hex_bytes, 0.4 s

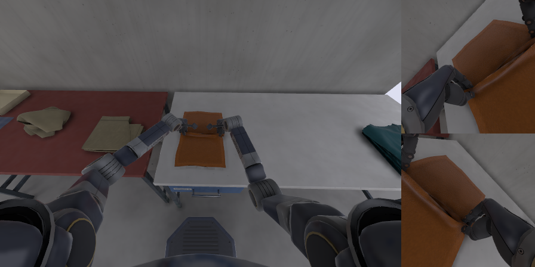R 117 651 519, 0 100 1, -12 -1 99, 4, tips 15 33 125, 22 52 126, 5 52 127, -13 47 122, -27 50 110. L -100 652 523, 0 100 0, -15 0 -99, 1, tips 16 -35 125, 22 -53 126, 5 -50 124, -13 -47 121, -27 -49 109. Base. Head 0 52. Camera 1483, 0 79 62, 100 0 0

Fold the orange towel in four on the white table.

8097FD6FB800800800FE88008008008008008008008008008008008008008008008078036F6800800800FFF800800800800800800800800800800800800800800800800800800800800
